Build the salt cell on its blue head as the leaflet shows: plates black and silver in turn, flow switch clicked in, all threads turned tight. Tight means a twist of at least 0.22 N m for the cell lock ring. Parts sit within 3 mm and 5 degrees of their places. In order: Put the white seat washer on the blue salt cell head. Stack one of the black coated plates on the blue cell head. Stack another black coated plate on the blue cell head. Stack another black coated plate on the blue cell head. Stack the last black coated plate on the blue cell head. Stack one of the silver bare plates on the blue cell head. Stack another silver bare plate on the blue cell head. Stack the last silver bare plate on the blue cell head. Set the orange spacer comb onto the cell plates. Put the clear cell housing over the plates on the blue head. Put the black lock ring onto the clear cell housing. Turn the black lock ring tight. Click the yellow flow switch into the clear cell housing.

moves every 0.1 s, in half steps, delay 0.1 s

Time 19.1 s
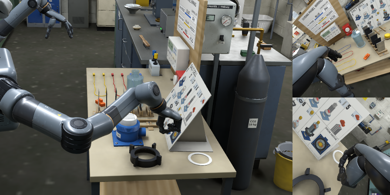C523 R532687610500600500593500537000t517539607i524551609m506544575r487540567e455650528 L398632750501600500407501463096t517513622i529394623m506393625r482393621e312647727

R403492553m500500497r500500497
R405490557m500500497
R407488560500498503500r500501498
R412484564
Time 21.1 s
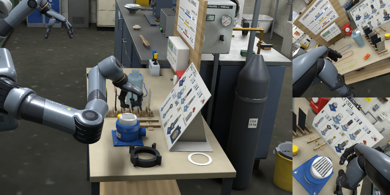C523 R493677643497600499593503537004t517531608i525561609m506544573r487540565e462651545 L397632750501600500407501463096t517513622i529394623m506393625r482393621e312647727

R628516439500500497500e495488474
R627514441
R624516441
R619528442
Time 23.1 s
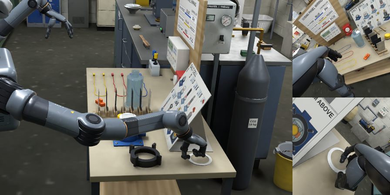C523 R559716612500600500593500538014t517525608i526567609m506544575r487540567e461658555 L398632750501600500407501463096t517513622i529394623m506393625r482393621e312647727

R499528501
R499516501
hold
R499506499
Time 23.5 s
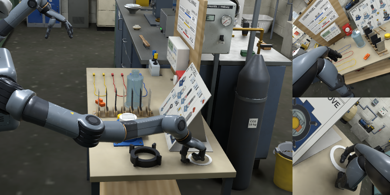C523 R559720612500600500593500537013t517525607i526567609m506544575r487540567e461660556 L398632750501600500407501463096t517513622i529394623m506393625r482393621e312647727

Rt501500500
Rt501502500i500498500
R500504500t500505500i499495500
hold
R500502500i500496500
Ri499496500
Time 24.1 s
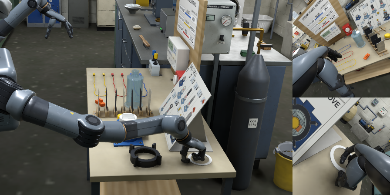C523 R559720613500600500593499537008t517529607i525563608m506544575r487540567e461660556 L398632750501600500407501463096t517513622i529394623m506393625r482393621e312647727

Ri499496501
Rt500502501i499496501
Ri499496500
Rt500504500i499495500
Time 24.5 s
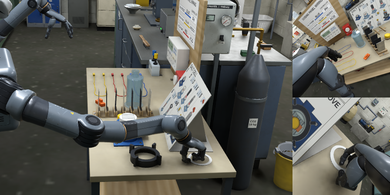C523 R559720613500600500593500537004t517531607i525558609m506544575r487540567e461660556 L398632750501600500407501463096t517513622i529394623m506393625r482393621e312647727

Rt500504500i499495500
Rt500504500i499495500
Rt501500499i500499499
Rt501503498i500497497m500500498r500500498
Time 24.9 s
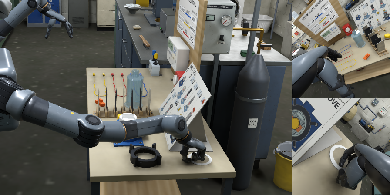C523 R559719613500600500593500537000t517533608i525554610m506544575r487540567e461660556 L398632750501600500407501463096t517513622i529394623m506393625r482393621e312647727

Rm500500497r500500497
Rt501504499i500496498m500500497
Rm500500497r500500497
R499496499m500500497r500500497
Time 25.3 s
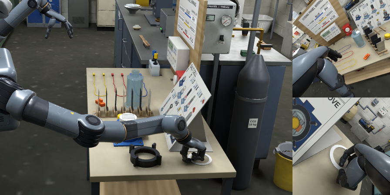C523 R559720613500600500593500537000t517533607i525554609m506544572r487540564e461660556 L398632750501600500407501463096t517513622i529394623m506393625r482393621e312647727

R499488499
R500482500m500500497r500500497
R500478500
R499464499m500500497r500501498
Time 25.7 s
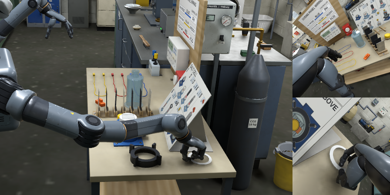C523 R559718612500600500593500537000t517533608i525554609m506544569r487540561e461659555 L398632750501600500407501463096t517513622i529394623m506393625r482393621e312647727

R497448494
R492426483
R483412472499500501500
R465412467
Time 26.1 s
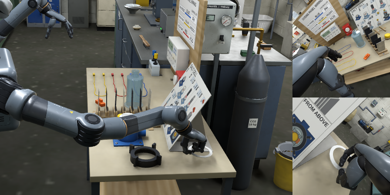C523 R558707611500600500593500537000t517533608i525554609m506544566r487541559e461656550 L398632750501600500407501463096t517513622i529394623m506393625r482393621e312647727

R444422474e487466426
R422442495500500503500
R408462517
R401480533
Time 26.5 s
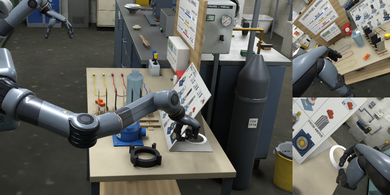C523 R547691606500600500593500537000t517533608i525554609m506544566r487541559e458649535 L398632749501600500407501463096t517513622i529394623m506393625r482393621e312647727

R401486541
R400490544
R402492546499500504500
R403492550
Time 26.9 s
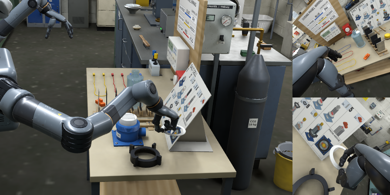C523 R529687613500600500593500537000t517533608i525554609m506544566r487541559e455649528 L398632750501600500407501463096t517513622i529394623m506393625r482393621e312647727

R406490555
R409488558e511502523
R412484564e517500534
R419478568500500503500e521502547
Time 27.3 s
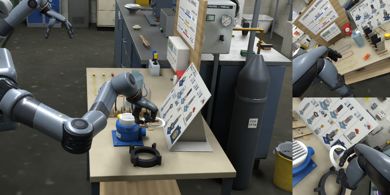C523 R506685625499600499593502537000t517533608i525554609m506544566r487541559e456650530 L398632750501600500407501463096t517513622i529394623m506393625r482393621e312647727

R426478573e523506561
R437482573e522506565
R447492566e518506561
R464512546e509508544
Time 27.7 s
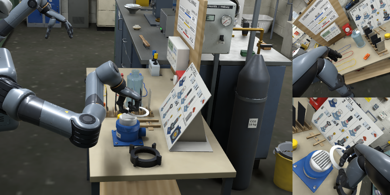C523 R490680640497600499593503537000t517533608i525554609m506544566r487541559e460651542 L398632750501600500407501463096t517513622i529394623m506393625r482393621e312647727

R478528527
R491522511
hold
L501500499
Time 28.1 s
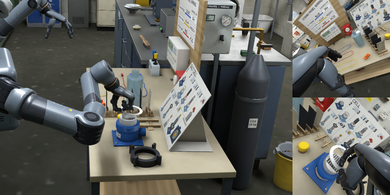C523 R485684647497600499593503537000t517533608i525554609m506544566r487541559e461653548 L398632750501600500407501463096t517513622i529394623m506393625r482393621e312647727

L500500500
R497502500
R494512500497498503500
R490520501496498507500
R491524503496500507500
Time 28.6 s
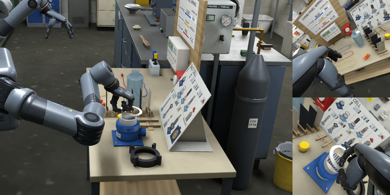C523 R484684647497600499593503537000t517533608i525554609m506544566r487541559e461654548 L398632750501600500407501463096t517513622i529394623m506393625r482393621e312647727

R494522503
R497518500499500501500
R499514499
R497510497
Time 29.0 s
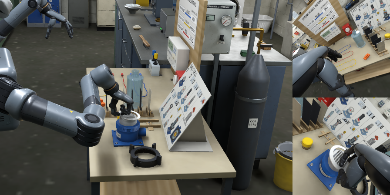C523 R483689647493600496593508537000t517533608i525554609m506544566r487541559e461656549 L398632750501600500407501463096t517513622i529394623m506393625r482393621e312647727

R496506499
R494502497
R494500497
Rm500501499r500501499
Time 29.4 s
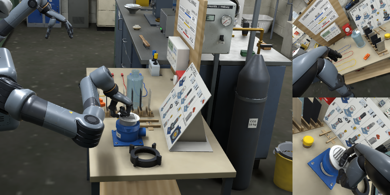C523 R482691647493600496592508537000t517533608i525554609m506544566r487541559e461656549 L398632750501600500407501463096t517513622i529394623m506393625r482393621e312647727

Rt500504498
R497498500m500500499
hold
Rt501502499i500496498
Rt500501500i500499499
Rt500499500i500501500
Rt500498500
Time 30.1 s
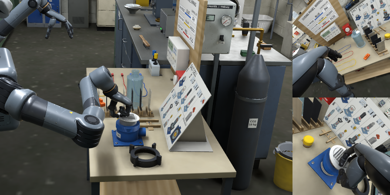C523 R482691647493600496593508537000t517534607i525555609m506544565r487542558e461656549 L398632750501600500407501463096t517513622i529394623m506393625r482393621e312647727

Rt500497500i500502500
Rt500497500i500503500
Rt500495500i500507500m500500502r500499501
Rt500498500m500500506r500499505
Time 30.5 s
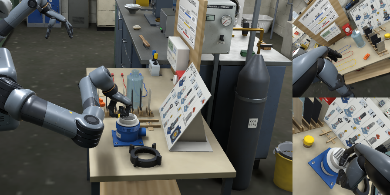C523 R481691647493600496592508537002t517532607i525556609m506544565r487542558e461656549 L398632750501600500407501463096t517513622i529394623m506393625r482393621e312647727

Rm500499507r500499505
Rm500500506r500499506
Ri500500499m500500504r500499504
Rm500500503
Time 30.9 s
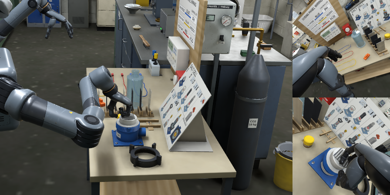C523 R481691647493600496592508537007t517530607i525563610m506544571r487541563e461656549 L398632750501600500407501463096t517513622i529394623m506393625r482393621e312647727

Rr500500502
Rr500500501
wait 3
Lr501508501
Lr503537497
Lr505562472
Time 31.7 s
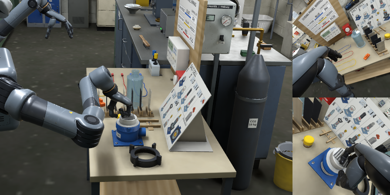C523 R481691647493600496592508537007t517530607i525562609m506544575r487540567e461656549 L398632750501600500407501463096t517513622i529394623m506393625r482395621e312647727

Lr504554453
Lr501527452
hold
Lr500500490
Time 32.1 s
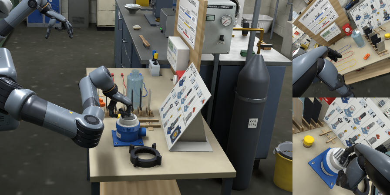C523 R481691647493600496592508537007t517530607i525562609m506544575r487540567e461656549 L398632750501600500407501463096t517513622i529394623m506393625r487460578e312647727

Lr500499497
Le508508503
Le521524507
Le537534512
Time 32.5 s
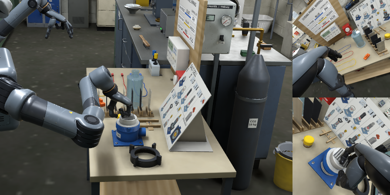C523 R481691647493600496592508537007t517530607i525562609m506544575r487540567e461656549 L398632750501600500407501463096t517513622i529394623m506393625r487460567e312648727

Le539536512
R500498500 Le548536512
Le552536511
L501498499e554532509
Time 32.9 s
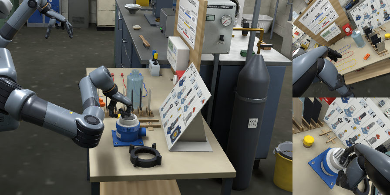C523 R481691647493600496592508537007t517530607i525562609m506544575r487540567e461657549 L398632750501600500407501463096t517513622i529394623m506393625r487459567e321655729

Le545526506
hold
hold
hold
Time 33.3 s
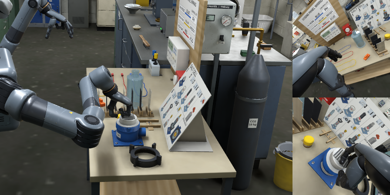C523 R481691647493600496593508537007t517530607i525562609m506544575r487540567e461657549 L398632750501600500407501463096t517513622i529394623m506393625r487459567e330661731

R500472500 L519480487500502500500t500496501i500503501m500504500e490466507
R503444497500498500500 L546468472500506500500t500491502i499509501m500509500e481434513
R516430482507490501500 L573496454500508500500t500490501i499511501m500512500e490446510
R533434462513482504500 L591540442500510500500t500488501i499512500m500512500e503478506
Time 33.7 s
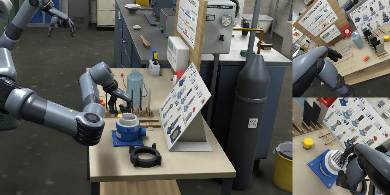C523 R482685647493600496592508538007t517530607i525562609m506544575r487540567e462654549 L402629747500600500406500465094t517509623i529398625m506397625r487459567e328654732

R559468437517474506500 L601564435500510500500t500488500i499511500m500512500e507488504
R576508417520470506500 L601570435499510499500t500489500i499511500m500512500
R586530408520468509500 L598572435500510497500t500488500i499512500m500512500
R586534408521468510500 L598572435500512497500t500488500i499511500m500512500
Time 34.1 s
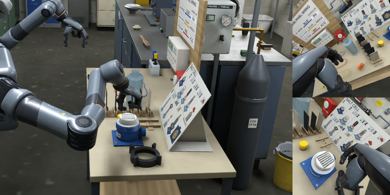C523 R490677638490599504586506551007t517530607i525562609m506544575r487540567e457651532 L420638736499600500404499470068t517496624i527412625m506411625r487459567e329648733

R586534410521468513500 L598572438499512499500t500489500i499512500m500512500
R587534412520468512500 L597572439499510499500t500491500i499512500m500512500
R586534413518468513500 L598574440499510496500t500491500i499506500m500505500e575506511
R580534419515470513500 L595574440499510496500t500499500m500502500e588544507
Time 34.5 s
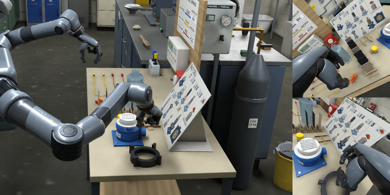C523 R511685616479596517568502573007t517530607i525562609m506544575r487540567e450652520 L443655722498600501402498479036t517481624i526429625m506428625r487459567e337639736

R563526436511478509500 L580576447499510499500t500492498i500506498m500505498r500500499e578556500
R543518455506488506500 L558576460500508497500t500499500i500502500m500503500r500501500
R520508475501494501500 L534570475500506497500t500495499i500502499m500502499
L516558485t501487497i500506499m500505499r500500498
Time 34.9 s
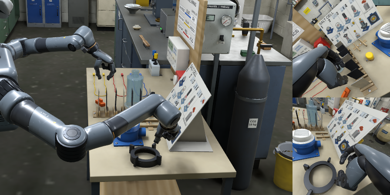C523 R525691602469593521556500583007t517530607i525562609m506544575r487540567e452654525 L460671712499600500401499485023t517474623i525435624m506434624r487460566e353649736

L506534494t500499500i500501500m500501500r500499500
L503512497t500494499i500503500m500504500r500499498
Lt499507502i500495501m500497501r500500501
Lm500497501
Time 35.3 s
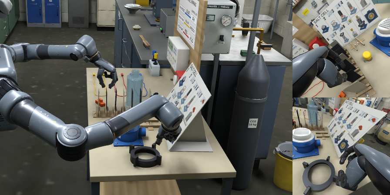C523 R525691601469593521555500584007t517530607i525562609m506544575r487540567e452654525 L462678710500600500401500486016t517469622i525437624m506436624r487459566e355653735

R500500500
hold
L496512501499502499500t500494500i500504500m500505500
L493534504
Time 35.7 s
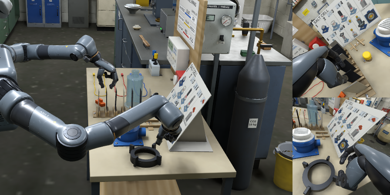C523 R525691601469593521555500584007t517530607i525562609m506544575r487540567e452654525 L462678710500600500401500486024t516473624i525433624m506433625r487460566e355653735

L491536506500502500500i500505500m500505500
L494520503t500495500i500505500m500505500
Lt500496500i500505500m500505500
Lt500496500i500505500m500505500
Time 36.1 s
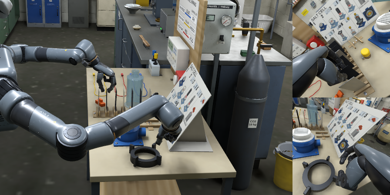C523 R525691601469593521555500584007t517530607i525562609m506544575r487540567e452654525 L461684711500600500401500488011t517467624i525438625m506439625r487460566e352654735

Lt500495500i500505500m500505500
Lt500495500i500505500m500506500
Lt500495500i499505500m500500499
Lt500498499i500502499m500502498
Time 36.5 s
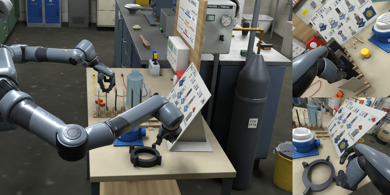C523 R525691601469593521555500584007t517530607i525562609m506544575r487540567e452654525 L461684710500600500401500488000t517461624i524444625m506445625r487460566e352655735

Lt501492497i500504498m500505497r500500498
Lt502486494i499508496m500509496r500500497
Lt502483493i499510496m500510496
L499484499i499510496m500510496r500500497
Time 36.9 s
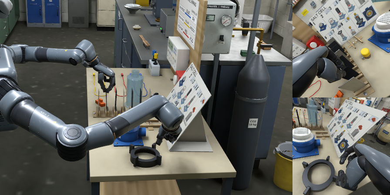C523 R525691601469593521555500584007t517530607i525562609m506544575r487540567e452654525 L461684710500600500401500488000t517459623i524445625m506445624r487460565e352655735

L500460500r500500497
L500438492501508499500m500510495
L500436475503520500500r500500497
L503444460504534499500
